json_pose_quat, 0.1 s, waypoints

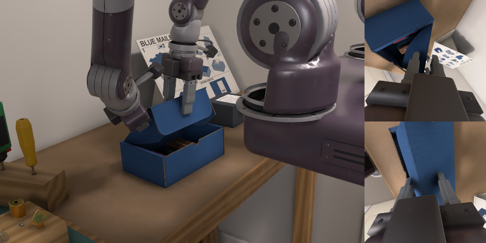R 449 0 1011, 9 11 -99, 100 -1 9, 51. L 467 113 1004, 47 -63 -61, 75 -7 65, 26. Base. Camera -181 642 1300, 65 -68 -35, -73 -68 -5
{"right": {"position": [0.449, 0.000, 1.011], "rotation": [0.008, -0.705, -0.705, -0.072], "gripper": 0.051}, "left": {"position": [0.467, 0.113, 1.004], "rotation": [0.440, 0.731, 0.521, 0.010], "gripper": 0.026}, "base": [0.000, 0.000, 0.000]}

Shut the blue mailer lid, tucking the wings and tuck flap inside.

{"right": {"position": [0.443, 0.001, 1.003], "rotation": [-0.011, -0.704, -0.704, -0.094], "gripper": 0.050}, "left": {"position": [0.463, 0.130, 1.008], "rotation": [0.440, 0.732, 0.521, 0.010]}}
